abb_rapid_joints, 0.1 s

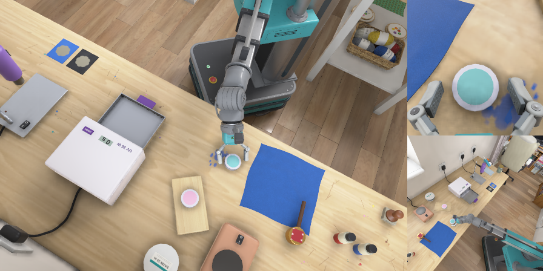R joints -59 91 72 28 -43 144, 407 701 14, 11 79 -61, 99 -14 0, 70. Torso joints 433. Camera 643 918 827, -19 -36 -91, -96 28 9
MoveAbsJ [-58.5,90.6,71.9,27.7,-43.4,144.3], vmax, fine, tool0;
g_MoveTo 69.9;
Set_torso [432.8];

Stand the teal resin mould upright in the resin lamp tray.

MoveAbsJ [-58.6,91.5,72.9,26.9,-44.1,144.9], vmax, fine, tool0;
